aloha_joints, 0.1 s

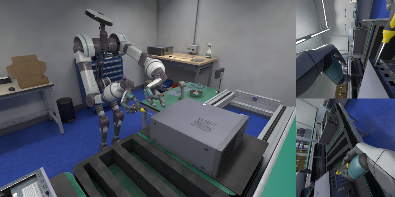R joints 42 6 -13 105 147 75 -24, 846 -247 1013, 99 3 -10, -3 -83 -56, 14, tips 21 40 153, 34 73 154, 9 75 154. L joints 99 -4 -72 35 -55 20 65, 1054 -261 1109, 83 -28 -48, 13 94 -32, 24, tips 21 -27 153, 22 -89 155, 9 -54 93. Torso joints 495. Base. Camera 1582 -840 1496, -66 63 -41, 69 72 -1
[1.720, -0.062, -1.265, 0.605, -0.959, 0.345, 1.135, 0.20, 0.021, -0.027, 0.153, 0.022, -0.089, 0.155, 0.009, -0.054, 0.093, 0.730, 0.105, -0.229, 1.833, 2.573, 1.301, -0.423, 0.12, 0.021, 0.040, 0.153, 0.034, 0.073, 0.154, 0.009, 0.075, 0.154, 0.495, 0.000, 0.000, 0.000]

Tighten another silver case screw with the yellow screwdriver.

[1.719, -0.066, -1.261, 0.598, -0.958, 0.348, 1.129, 0.20, 0.021, -0.028, 0.153, 0.022, -0.089, 0.155, 0.009, -0.054, 0.093, 0.744, 0.036, -0.117, 1.859, 2.759, 1.340, -0.394, 0.00, 0.023, 0.059, 0.147, 0.032, 0.063, 0.150, 0.009, 0.066, 0.151, 0.495, 0.000, 0.000, 0.000]
